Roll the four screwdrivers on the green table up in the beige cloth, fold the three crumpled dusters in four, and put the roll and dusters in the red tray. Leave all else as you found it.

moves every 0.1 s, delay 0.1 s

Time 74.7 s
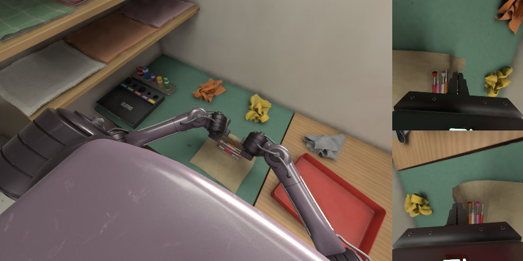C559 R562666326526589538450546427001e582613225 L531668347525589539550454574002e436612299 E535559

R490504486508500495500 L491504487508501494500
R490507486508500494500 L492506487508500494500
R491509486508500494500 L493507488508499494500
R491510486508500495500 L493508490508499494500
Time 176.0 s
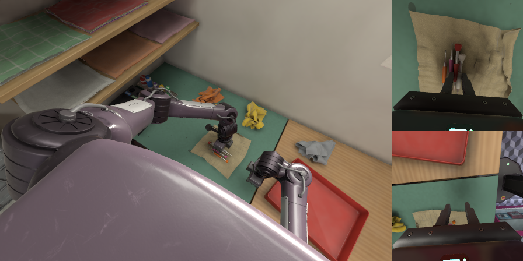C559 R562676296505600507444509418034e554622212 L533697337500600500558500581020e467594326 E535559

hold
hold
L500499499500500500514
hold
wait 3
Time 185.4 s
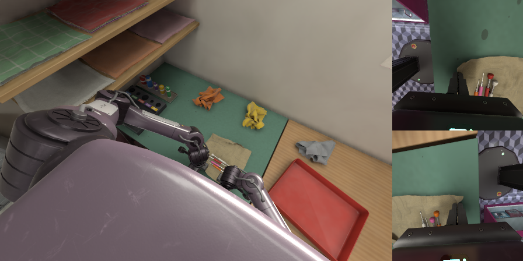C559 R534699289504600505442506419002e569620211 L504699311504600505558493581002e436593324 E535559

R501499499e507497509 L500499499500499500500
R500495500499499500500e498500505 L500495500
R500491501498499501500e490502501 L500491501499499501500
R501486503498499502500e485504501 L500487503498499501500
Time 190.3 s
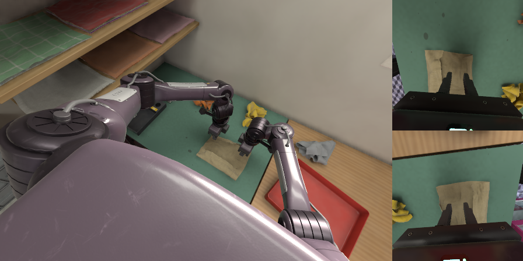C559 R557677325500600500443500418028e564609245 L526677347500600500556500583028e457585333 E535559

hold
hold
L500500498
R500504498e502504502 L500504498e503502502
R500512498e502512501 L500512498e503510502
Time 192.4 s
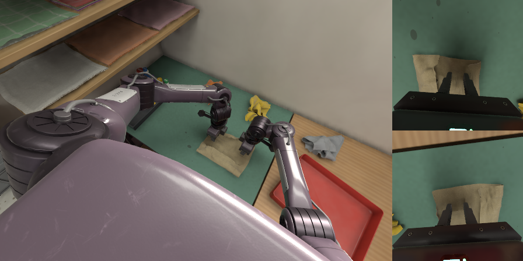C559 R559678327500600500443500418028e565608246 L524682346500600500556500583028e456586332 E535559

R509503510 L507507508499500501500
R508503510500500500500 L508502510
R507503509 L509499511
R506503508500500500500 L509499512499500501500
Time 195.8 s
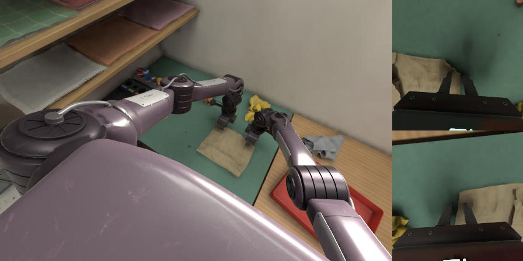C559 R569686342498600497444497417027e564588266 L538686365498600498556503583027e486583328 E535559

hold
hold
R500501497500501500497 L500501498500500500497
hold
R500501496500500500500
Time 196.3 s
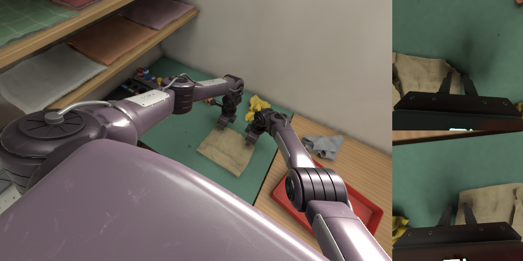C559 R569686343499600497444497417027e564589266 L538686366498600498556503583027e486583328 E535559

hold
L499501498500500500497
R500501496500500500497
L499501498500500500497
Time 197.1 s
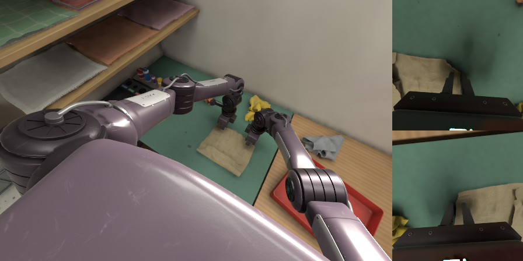C559 R569686342498600497444497417017e564590265 L538686366498600497556504583017e487583327 E535559

R501501498500500500497
L500501499501500500497
R501501497501500500497
L500501499500500500497
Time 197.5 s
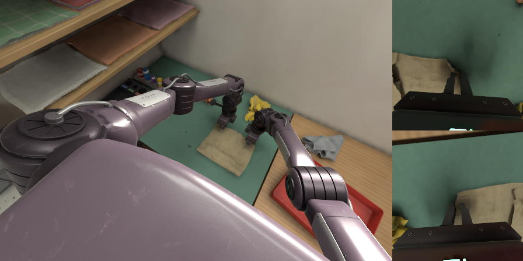C559 R569686342498600497444496417012e564589266 L538686365498600497557504582012e487583327 E535559

R501501497500500500497
L500501499501499499497
R501501498501500499497
L499501499500500500497
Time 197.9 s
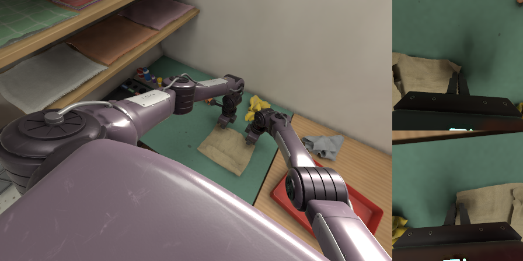C559 R569686342498600497444496417004e564589266 L538686365498600497556503583003e487583328 E535559

R500501497500500500497
hold
R500501496
hold
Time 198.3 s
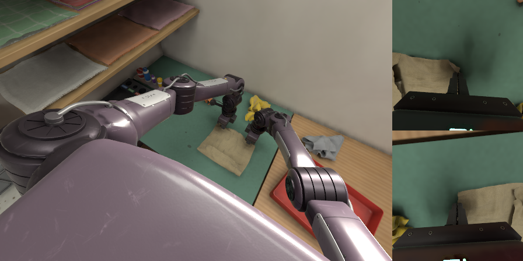C559 R569686343498600497444497417002e564589266 L538686365498600497556504582002e487583327 E535559

L500501499501500500508
R500501496500501500508
hold
hold
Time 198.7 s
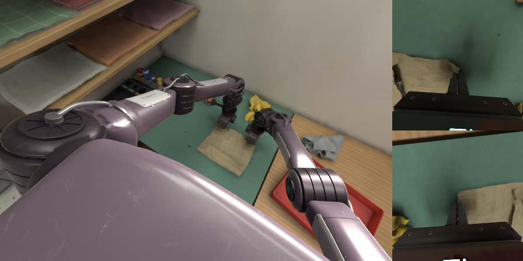C559 R569686343498600498444497417002e564589265 L538686365497600497557504582002e487583327 E535559

hold
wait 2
R500501496500500500505 L499501499500499499505
hold
hold
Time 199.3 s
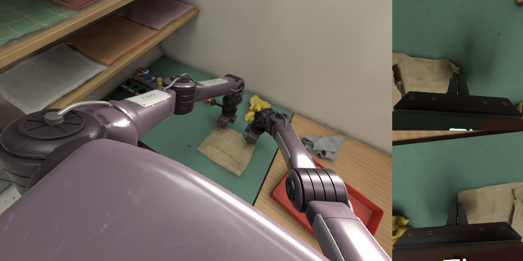C559 R569686342498600498444497417002e564589265 L538686365498600497556504583002e487583327 E535559

L499501499501500500500
hold
hold
hold
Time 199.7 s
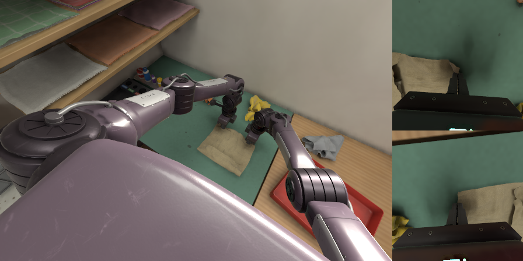C559 R569686342498600498444497417002e564590265 L538686365498600497556504583002e486583327 E535559

R500495497501500499500 L499496497502500499500
R499489494503500498500e510513487 L497490495503500498500
R496482491505500497500 L494482492504500497500
R493478488505500497500 L493477488506500496500
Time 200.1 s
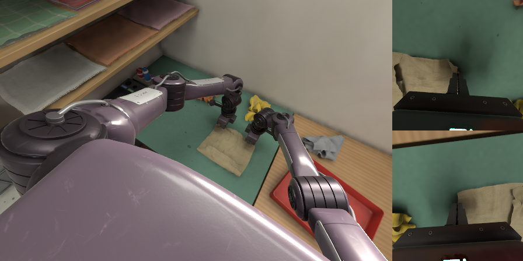C560 R568683341501600501444501417002e566593261 L537683363500600500556500583002e479583329 E535559

R492477487506500496500 L492477485507500495500
R493479487506500496500 L491479485506500495500
R492481486506500496500 L491481486506500496500
R492482486506500496500 L491483485506500496500
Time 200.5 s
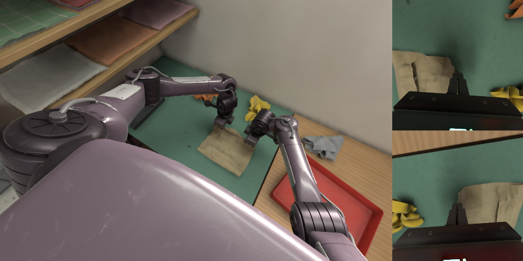C559 R565674336507599510444512418002e570605249 L533674359507599511556487582002e461582334 E535559

R491484485506500495500 L491484483506500495500
R490486483507500495500 L489485482506501495500
R488487482507500495500 L488487481507501496500
R488488481506500496500 L488488481507500496500e478495499
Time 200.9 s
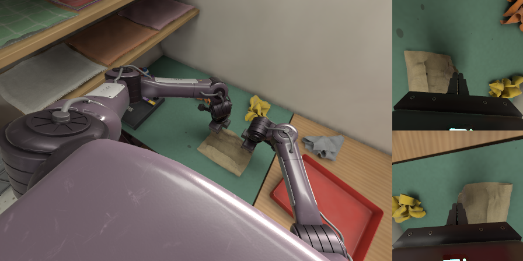C559 R561667329514597521446525420002e570612237 L529667352514597520555475580002e448581334 E535559

R488489481506500496500 L488489481506500496500e479494499
R488491481506500496500 L488490481506500496500
R488492480506500496500 L487493480506500496500
R487494480506500496500 L487494480506500495500
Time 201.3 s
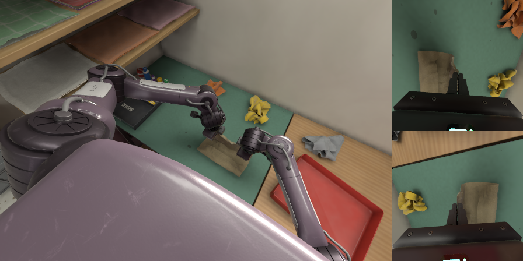C559 R556662323520594529447535422002e573615227 L524663344519594529553466578002e438579333 E535559

R486497480506500496500 L487496479506500495500
R486499480506500496500 L487499479506500496500
R487501479506500496500 L487501480506500496500
R487502479506500496500 L487503479506500496500
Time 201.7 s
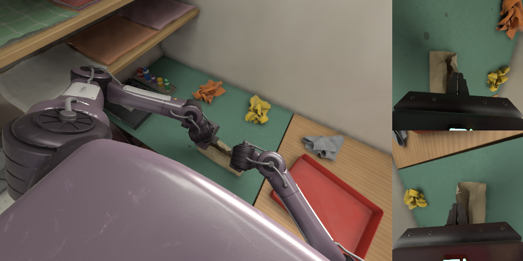C559 R549661313526589538450547427002e582614221 L517661335526589538550454573002e428578330 E535559

R487503480505500496500 L487503479506500496500
R487505480505500497500 L488504479505501496500
R487506480505500497500 L488504480505500496500e498490503
R489506482504500497500 L489505482505500496500e509493508
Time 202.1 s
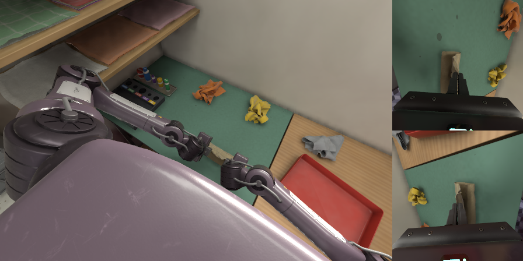C559 R543663304531583546453555431002e593607224 L512663326531584545548446569002e420575327 E535559

R489509483504499497500 L489508484504500497500e514502507
R489512483503499498500 L488512483504500497500e516513503
R490515484503500498500 L488515483504499498500e518521499
R490517485503500498500 L489516484504499498500e515524496
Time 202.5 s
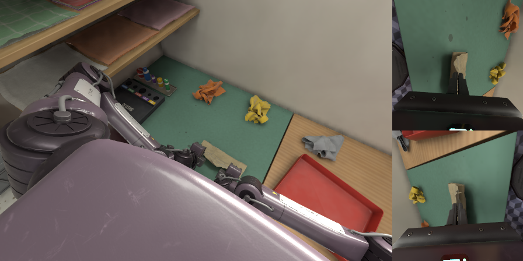C559 R538668297534579551456561434002e597600232 L506668318534580550545440566002e425576330 E535559

R492519487502500498500 L491518487503500498500e512524492
R493521488501500499500 L493520489502500498500e506522489
R495517492501500500500 L496516492e500517488
R498511495 L498510495501499499500e498511491
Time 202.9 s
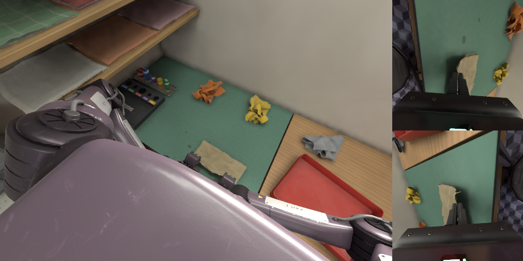C559 R535676292536577553457564436002e594598240 L503677313536577553544436564002e430586327 E535559

R500505497 L499505497501500500500e499506495
hold
R500500499
hold
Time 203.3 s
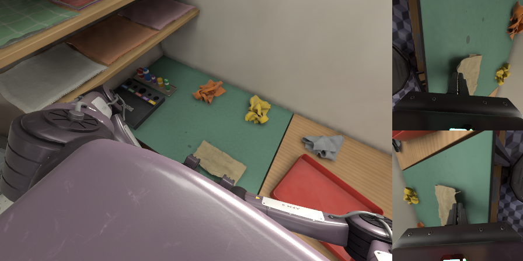C559 R535678291536577553457564437002e593597242 L502679312536576553543436563002e430589324 E535559

hold
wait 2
R500501500 L501500499
hold
hold
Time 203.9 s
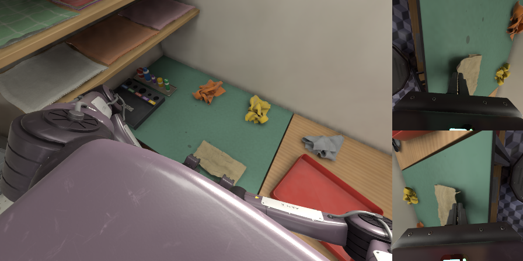C559 R535679292536577553457564436002e592597242 L502679313536577553543436563002e430589324 E535559

L500499499
hold
L500499498
R499500497 L499500497
R498501496 L498501495e496503495
R497502494 L497502494e494505493
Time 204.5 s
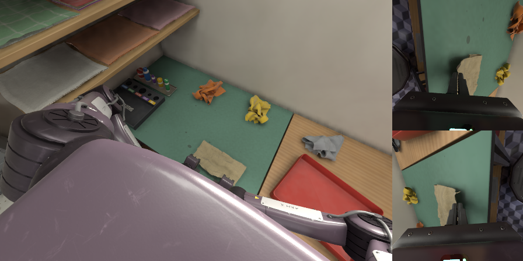C559 R534679291536577553457564436002e592597242 L502679312536577553543436563002e430589324 E535559

R497504494 L496504494e495505494
R497505495 L497505495e496505494
R498505496 L498505496e496505494
R499504497 L500503497e496503495
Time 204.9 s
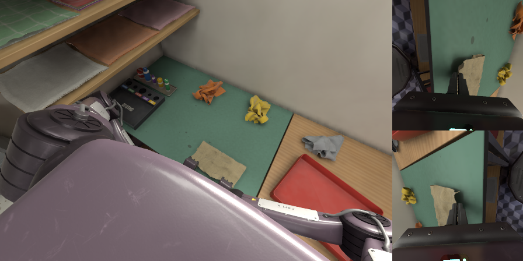C559 R533681289536577553457564437002e591598243 L501681310536577553543436563002e428592321 E535559

R500502498 L500502498e497502496
hold
hold
hold
R500500499501500500516 L500499499500500500516
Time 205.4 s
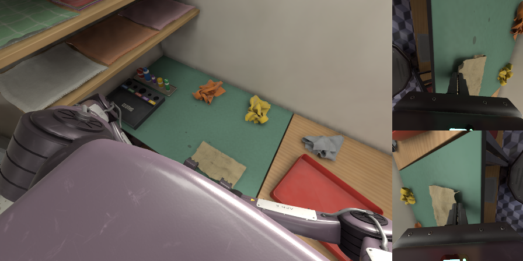C559 R533682289536577553457564436002e590598244 L501682310536577553543436563002e426593319 E535559

hold
hold
hold
hold
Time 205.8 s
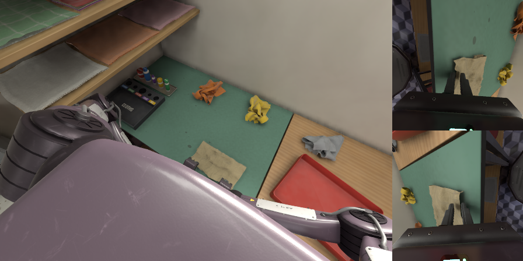C559 R533682289536576554457565437018e590598244 L501682310536577553543436563017e426593319 E535559

hold
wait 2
R498498495 L498498495
R495497491 L495496491
R494493489499500500500 L493493489499500500500
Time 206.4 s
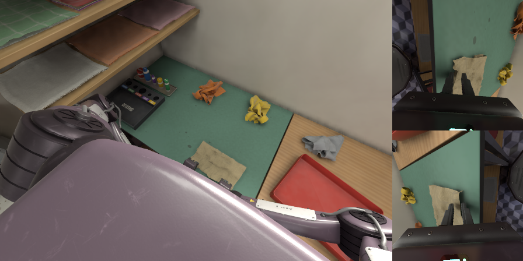C559 R532682288536576554457565437018e590598244 L500682309536577553543436563018e426593319 E535559

R494488490498500501500 L493489489498500501500e492498497
R496485492497500502500 L496485492498500502500e488496496
R498484495496500502500 L499483496497500503500e488492499
R500487498497500502500 L500486498497500502500e492490502
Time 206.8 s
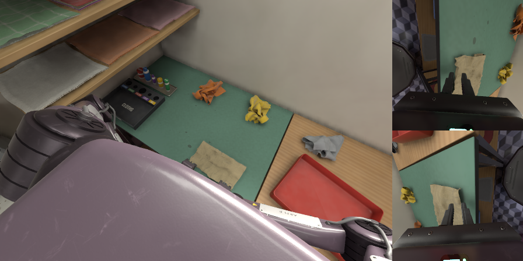C559 R530676285534579551456561434018e592600240 L498676306535579551545439565018e423592318 E535559

R501492499 L500491499
R500496500 L500496499
R499499499500500500500 L500499499500500501500
hold
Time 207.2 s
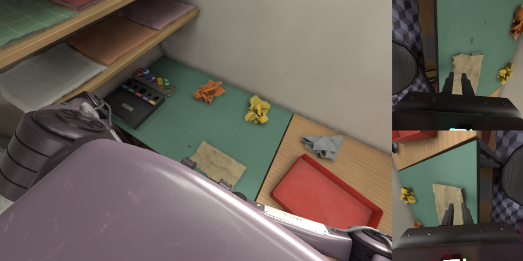C559 R530674285533581549455559433018e593602235 L497673306533581549546441567018e420589318 E535559

hold
R503496501497500502540 L502496502497500501540
R506492504495500504540 L504493507495500503540
R508492504495500504540 L505492508494500504540
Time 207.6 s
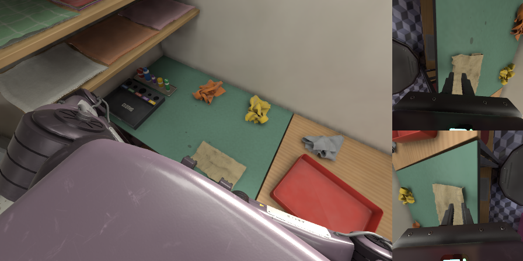C559 R531672285532583546454556431018e593603232 L498672307532583546547444568018e419588319 E535559

R508493504495500504540 L504492507494500504540
R507493505495500504540 L504493507494500504540
R507494505495500504540 L503494507494500504540
R507495505495500504540 L503495507494501504534
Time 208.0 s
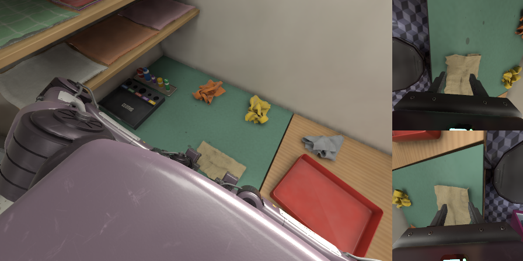C559 R534669288526588539450547427057e593608220 L500669311527588539549453573065e413579320 E535559

R508496505494500504534 L501496507494501504500
R508496506495500503500 L501498508494500505500
R509497507495500504500 L503498509494500505500
R512497510492500505500e459517479 L505499514492500506500e517519502
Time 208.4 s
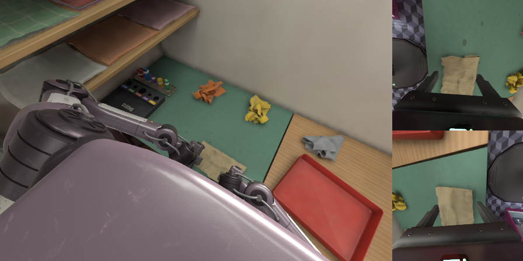C559 R537668291521593531448537423092e584615209 L502668316522593531552462577092e412579319 E535559

R515499512490500506500e445518486 L506500518490500508500
R517500514489501507500e441514502 L507501519489500509500
R518501515489501508500e445508516 L509501520489500509500
R518502516489500508500e455502528 L509502520488500509500e534504516
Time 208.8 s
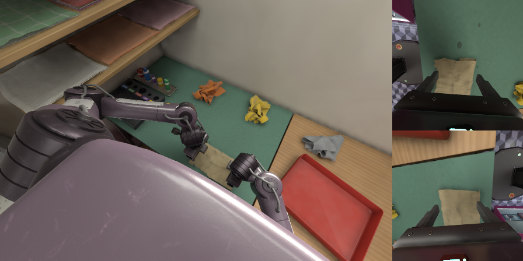C559 R544668297511598515445518419092e561622203 L505668324511598516555480581092e422587322 E535559

R517503516490500507500e468498534 L510502519489500508500e534496519
R513502512493500505500 L508502515492500506500e526494515
R508500506496500503500 L504501508496500504500e517496509
R503499501 L501500502498500502500e508498504
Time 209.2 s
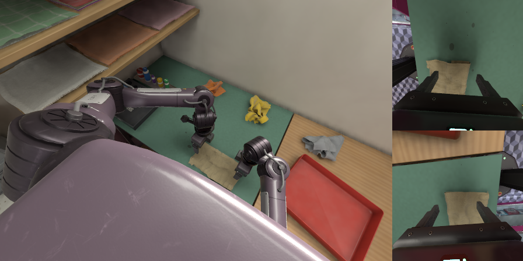C560 R550670303500600501444501417092e545622214 L508669332501600501556499583092e435586328 E535559

hold
R500499499 L500499498
hold
hold
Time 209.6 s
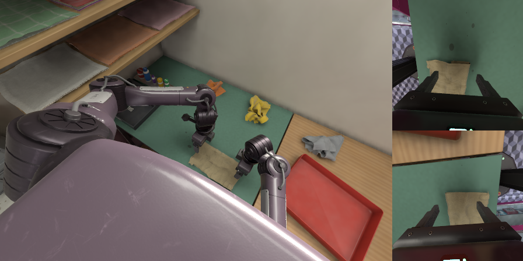C559 R550669304500600501444501417092e545622216 L508669332500600500556500583092e437586329 E535559

hold
hold
R501499499
hold
hold
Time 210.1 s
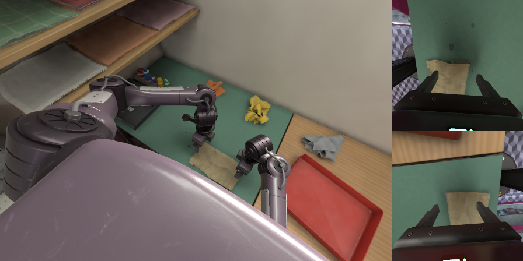C559 R551669304500600501444501417092e545622216 L508669332500600500556500583092e437586329 E535559

hold
R500503499499500500500 L501503499
R500507499 L501507499e503498502
R501511500 L501511499e504496504
R501514500 L501513500e505500502
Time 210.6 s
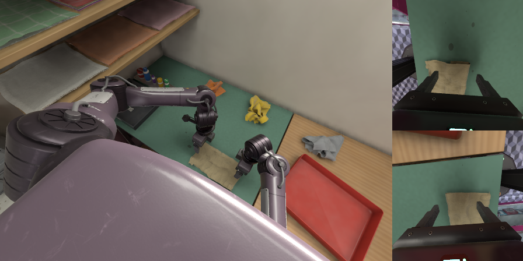C559 R550671304500600500444500417092e546622217 L508671332500600500556500583092e437586329 E535559

R501515499 L501514500
R501515499500500501500 L501515499499500500500
R501515499 L500515499
R501515499 L500515499500500501500
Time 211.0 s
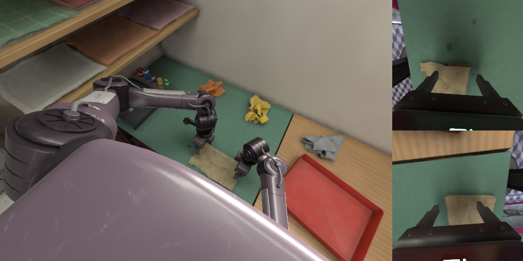C559 R551678304500600499444499417092e549622217 L509678333500600499556501583092e439586329 E535559

R500514499500500500500 L500514499
R500514499 L500514499
R500511499 L500510499
R500506499 L501506498
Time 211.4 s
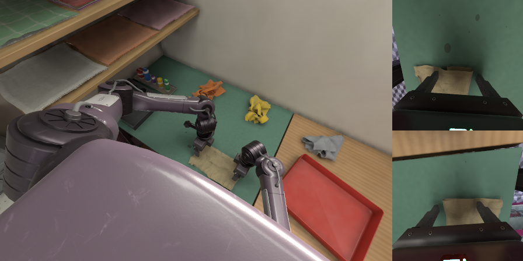C559 R551685304500600499444499417092e553622217 L508685333499600499556502583092e440589328 E535559

R500502499
hold
L500501499
hold
R500502499500500500497 L500501499499500500497
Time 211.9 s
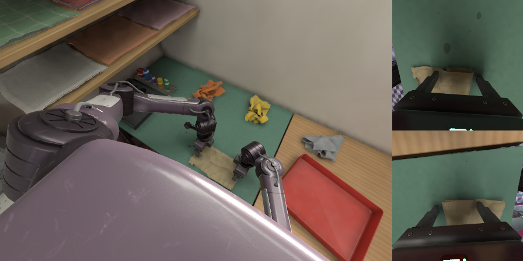C559 R551686305500600499444499417092e554621218 L509686333499600499556501583091e441589329 E535559

hold
hold
hold
R500502499500500500497 L500501499500500500497
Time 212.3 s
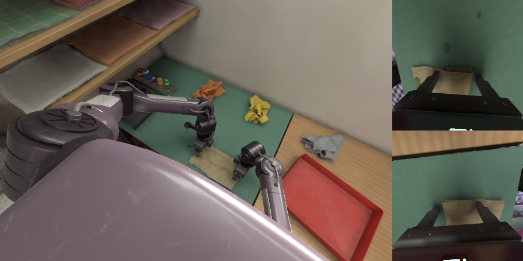C559 R551686305500600499444499417089e554621219 L509686333499600499556501583089e441589329 E535559

hold
R500502498500500500497 L500501499500500501497
hold
R500502499500500500497 L500501498500500500497
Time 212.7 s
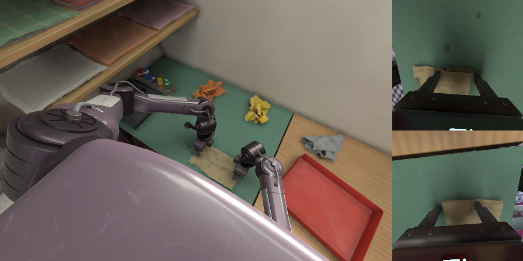C559 R551686305500600499444499417084e554621218 L509686333499600499556501583083e441589329 E535559

hold
R500502498500500500497 L500501498500500500497
hold
R500502499500500501497 L500501499500500500497
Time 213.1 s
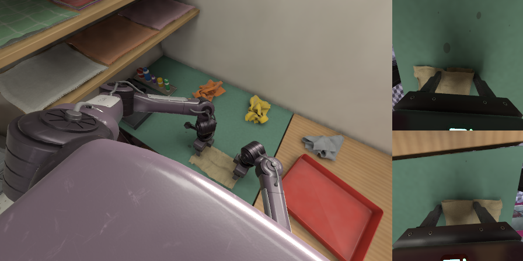C559 R551686305500600499444499417079e554621218 L509686333499600499556501583078e441589328 E535559

hold
R500502498500500500497 L500501499500500500497
hold
R500502498500500500497 L500501499500500500497
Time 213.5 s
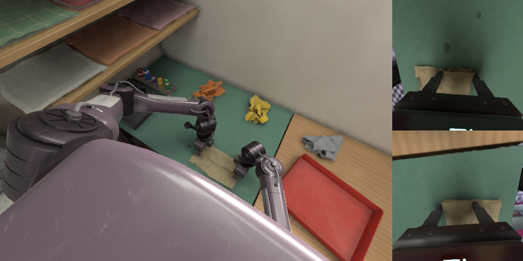C559 R551686305499600499444499417074e553621219 L509686333499600499556501583074e441589329 E535559

hold
R500502498500500500497 L500501499500500500497
hold
R500502499500500500497 L499501499500500500497
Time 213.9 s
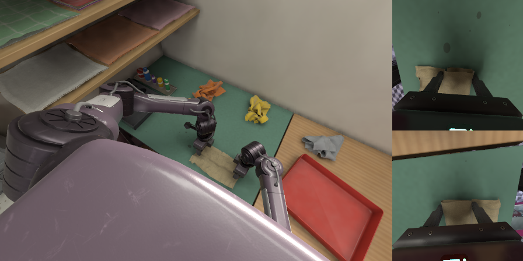C559 R551686305499600499444499417070e553621218 L509686333499600499556501583069e441589329 E535559

hold
R500502499500500500497 L500501499500500500497
hold
R500502498500500500497 L500501499500500500497
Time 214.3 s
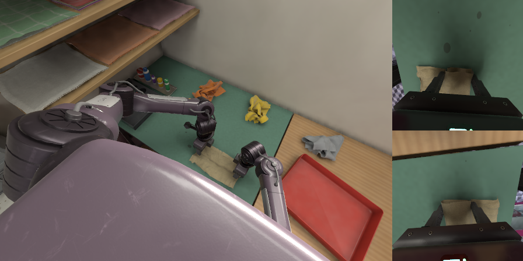C559 R551686305499600499443499418065e553621219 L509686333499600499556502583064e441589329 E535559

hold
R501502499500499500497 L500501499500500500497
hold
R500502499500500500497 L500501499500500500497
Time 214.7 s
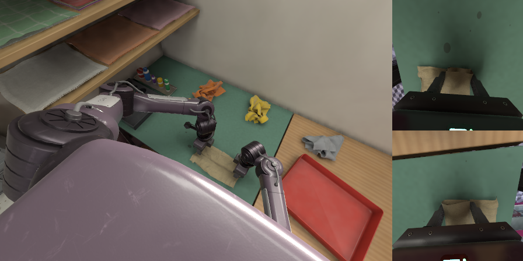C559 R551686305499600499444498417060e553621219 L509686333499600499556502583059e441589329 E535559

hold
R500502498500500500497 L500501499500500500497
hold
R500502499500500500497 L500501499500500500497
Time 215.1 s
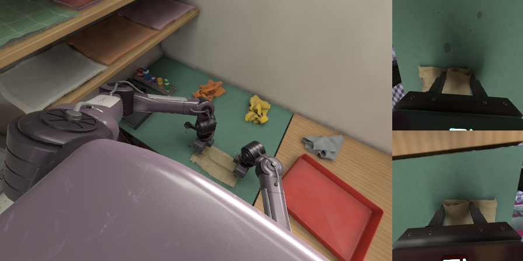C559 R551686305499600499444498417055e553621219 L509686333499600498556502583055e441589329 E535559

hold
R500502499501500500497 L500501499501500500497
hold
R501502499500500500497 L500501500500500500497
